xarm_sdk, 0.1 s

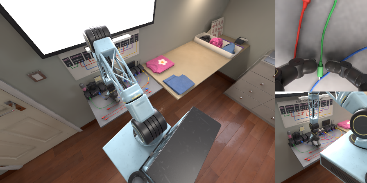R 585 -94 15, 1 0 -100, 100 6 1, 13, tips 0 -19 158, 30 125 157, 0 17 160, -30 125 157. Base. Camera -10 151 994, 41 -42 -81, -72 -69 0
arm.set_servo_cartesian([584.7, -94.4, 14.6, 179.5, 0.0, 93.7])
arm.set_gripper_position(74)
arm.move_thumb(0.0, -19.2, 157.8)
arm.move_index(30.3, 124.7, 156.9)
arm.move_middle(0.0, 17.4, 160.2)
arm.move_ring(-30.3, 124.6, 156.9)
base.move(0.0, 0.0, 0.0)

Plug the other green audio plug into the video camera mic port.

arm.set_servo_cartesian([584.1, -94.5, 8.5, 179.5, 0.0, 93.7])
arm.set_gripper_position(75)
arm.move_thumb(0.0, -19.3, 157.7)
arm.move_index(30.3, 124.4, 157.1)
arm.move_middle(0.0, 17.5, 160.1)
arm.move_ring(-30.3, 124.0, 156.8)
